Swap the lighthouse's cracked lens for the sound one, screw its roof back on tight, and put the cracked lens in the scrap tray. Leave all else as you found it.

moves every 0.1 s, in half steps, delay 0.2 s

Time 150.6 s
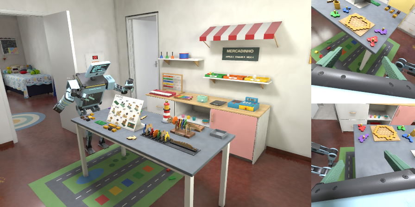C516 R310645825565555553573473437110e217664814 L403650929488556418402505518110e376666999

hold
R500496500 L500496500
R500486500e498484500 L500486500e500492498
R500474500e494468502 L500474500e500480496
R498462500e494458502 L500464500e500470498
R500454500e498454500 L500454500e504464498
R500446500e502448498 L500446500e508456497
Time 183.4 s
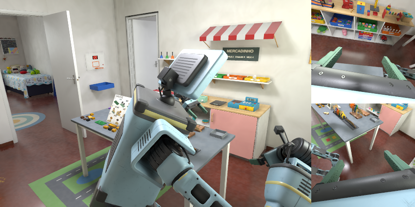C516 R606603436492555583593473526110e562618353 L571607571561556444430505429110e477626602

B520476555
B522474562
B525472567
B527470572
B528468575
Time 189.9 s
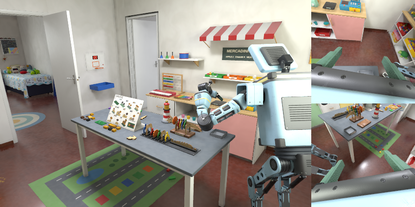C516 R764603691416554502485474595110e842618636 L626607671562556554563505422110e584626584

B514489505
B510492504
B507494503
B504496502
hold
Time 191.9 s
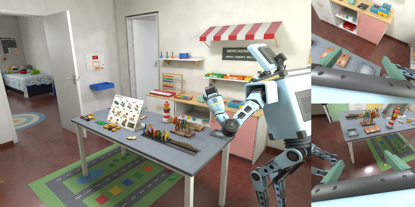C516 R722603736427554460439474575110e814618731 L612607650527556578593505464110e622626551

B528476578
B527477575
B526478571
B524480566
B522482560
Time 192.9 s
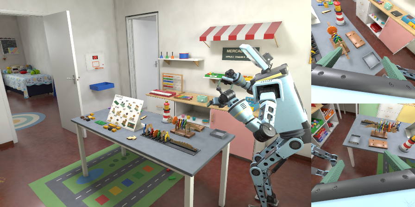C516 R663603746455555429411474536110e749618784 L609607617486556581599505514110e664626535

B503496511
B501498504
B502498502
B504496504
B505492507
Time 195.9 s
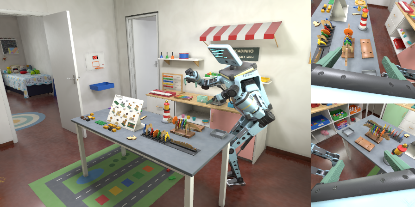C516 R587603782498555416405473485110e639618861 L607607644445556562577505563110e695626603

B528464534
B527465533
B526465532
B525467531
B524469530
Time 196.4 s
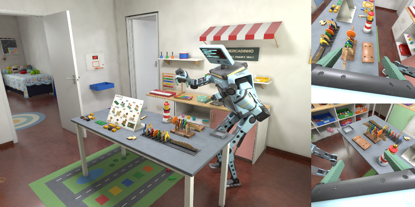C516 R566603785509555417408474472110e608618870 L604607651438556555569505573110e697626622

B523470528
B522471526
B520473525
B518475523
B517478521
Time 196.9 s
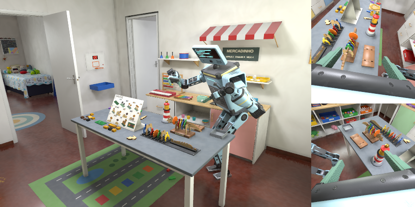C516 R548603786518555418411474463110e581618875 L600607657432556547560505580110e696626638

B515480519
B513482517
B512484515
B510486513
B508489510
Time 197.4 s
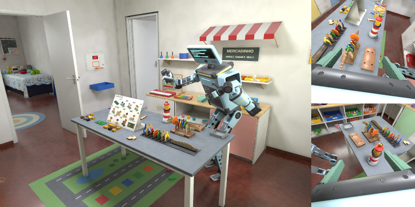C516 R536603785524555420414474456110e564618877 L598607661429556542554505584110e695626648

B506491508
B504494505
B503497503
hold
hold
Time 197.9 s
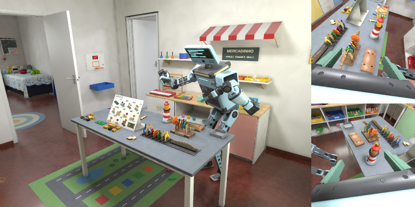C516 R531603785527554421416474453110e557618877 L596607662428556540552505586110e694626652

hold
hold
hold
hold
hold
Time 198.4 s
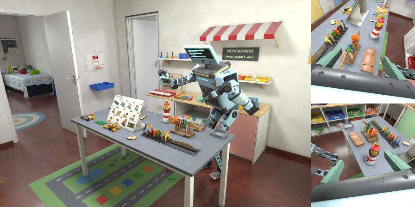C516 R531603785527555421416473453110e557618877 L596607662428556540551505586110e694626652

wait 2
L500500502500502500500
L499502506502504500500
L499504512502508500500
L497504516502510498500e488506497
L498506522504514498500e482508498
L498508528504518498500e480508498
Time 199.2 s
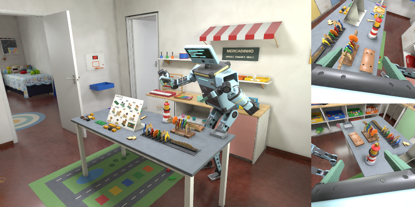C516 R531603785527555421416473453110e557618877 L596608664430556544556504583110e692627652

L499506532504522498500e478506496
L499506534506526498500e475506494
L501504540506530500500e471506494
L504504544506532500500e469506495
L504502546506534500500e465504493
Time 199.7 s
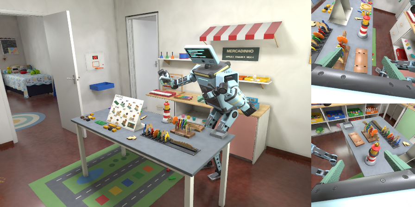C516 R531603785527555421416474453110e557618877 L596610674443555561573500568110e686629650

L506500548508538499500e461504493
L510498549508542499500e457502494
L512498547506544501500e455500494
L510496545508544503500e451502494
L501496540510540503500
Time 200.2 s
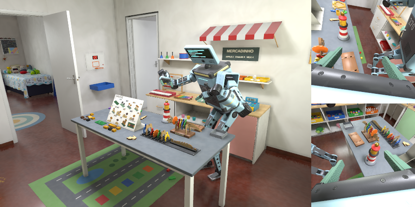C516 R531603785527555421416473453110e557617877 L598610687470551581593497537110e675629649

L485498537510534505500
L465500535510528505500
L445504537510522505500e422506508
L431508542508516503500e419502513
L424508549504514504500e413500517
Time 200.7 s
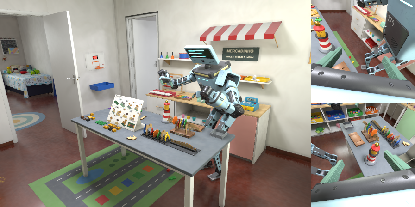C516 R531603785527555421416473453110e557618877 L591610697495542591600499506110e657631649

L422506557502514504500e409494522
L425508564498516504500e408486524
L428508570494516504500e408478524
L432508574490518503500e408470526
L436508576486518503500e410460530
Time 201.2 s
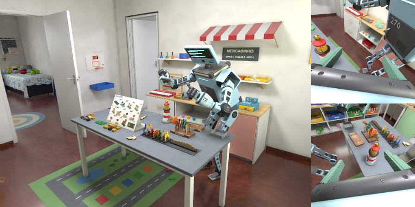C516 R531603785527555421416474453110e557618877 L571612713508541591599502490110e632628655

L440510575480516506500e416452531
L446514573477516508500e420448533
L450516570475514508500e427442534
L453516564472514506500e433438536
L458516554471512508500e439434537
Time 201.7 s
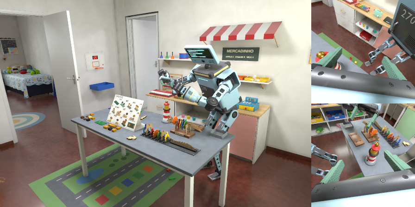C516 R531603785527555421416474453110e557618877 L555615734521557579596502473110e609615664

L459520544467510511500e447434537
L461518535467510511500e451430538
L462518525467508511500e457432540
L461514515465508513500e465432539
L460512507465506515500e471432539
